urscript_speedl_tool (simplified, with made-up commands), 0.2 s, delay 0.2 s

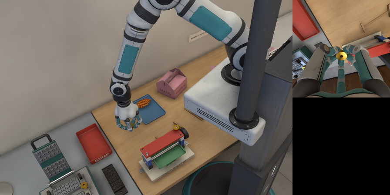R -191 872 743, 0 100 0, 69 1 -72, 23, tips 0 -18 147, 19 -5 147, 12 17 147, -12 16 147, -19 -5 147. Base. Camera 1846, -9 69 72, 99 13 0

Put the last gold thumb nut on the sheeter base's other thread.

speedl(in_tool([-0.077, 0.147, -0.004, -0.02, -0.03, -1.22]), a=5)
rq_move(242)
set_thumb([0.000, 0.000, 0.000])
set_index([0.000, 0.000, 0.000])
set_middle([0.000, 0.000, 0.000])
set_ring([0.000, 0.000, 0.000])
set_little([0.000, 0.000, 0.000])
set_base([0.000, 0.000, 0.00])
